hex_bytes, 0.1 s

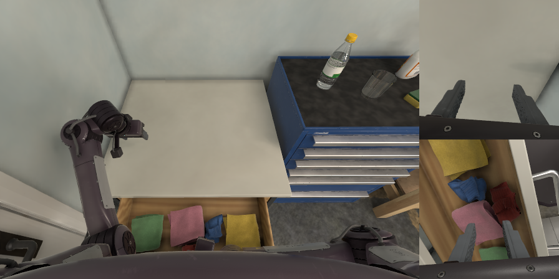R -22 704 65, 0 95 30, -23 29 -93, 37. L -271 578 424, 0 93 37, -100 0 0, 66. Base. Head 0 54. Camera 1519, 0 81 58, 100 0 0

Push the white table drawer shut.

7FA8C97C98117F37C7B1E800800800800800800676800800800800800
